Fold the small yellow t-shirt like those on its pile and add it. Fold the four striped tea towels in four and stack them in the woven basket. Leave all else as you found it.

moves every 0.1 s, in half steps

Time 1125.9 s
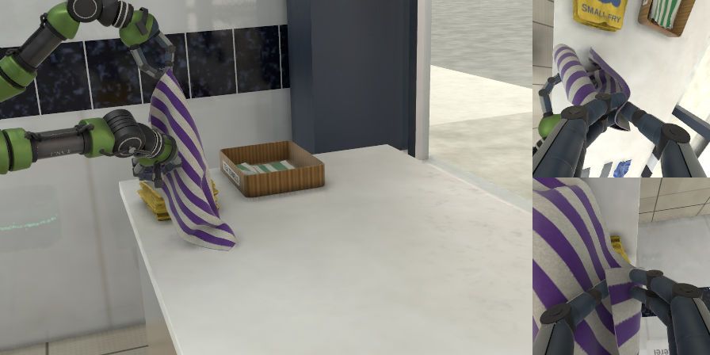C518 R431615619480562576403500475017t500483645i512517646m488516647e357566520 L439560635542590513580456541000t500506645i512497646m488495647e329566617

Rt500505500i500496500m500495500
R496498499t500505500i500496500m500495500
R495498497t500505500i500496500m500494500
R493498498t500505500i500496500m500494500
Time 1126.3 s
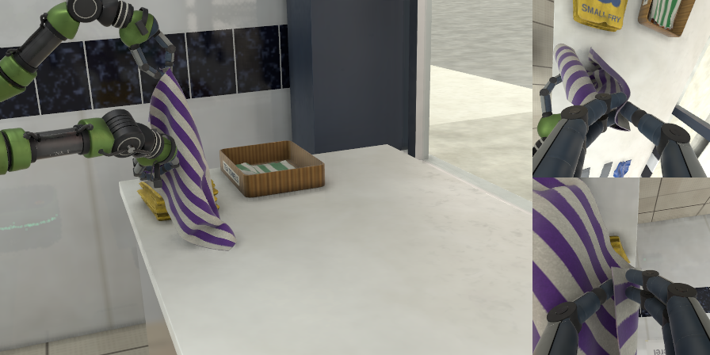C518 R430615619480562576403500475006t500489645i512513646m488510647e357566519 L439560635542590513580456541000t500506645i512497646m488495647e329566617

Rt500505500i500496500m500494499
Rt500505500i500496500m500494499
Rt500505500i500496500m500495500
Rt500505500i500496500m500495500
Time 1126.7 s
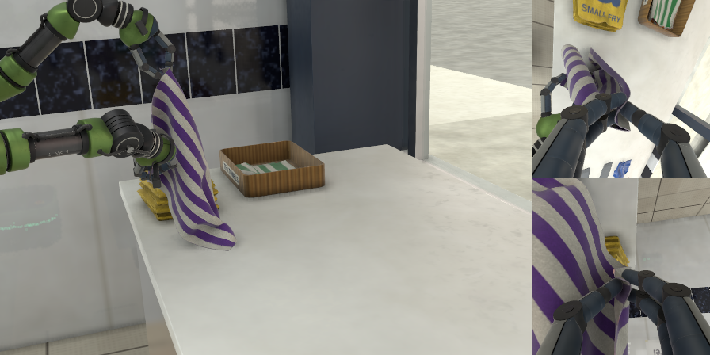C518 R430615619480562576403500475000t500493646i512509646m488506647e356566519 L439560635542590513580456541000t500506645i512497646m488495647e329566617

Rt500506500i500496501m500494500
Rt500504499i500495500
Rt500502498i500494499m500496498
Ri500493499
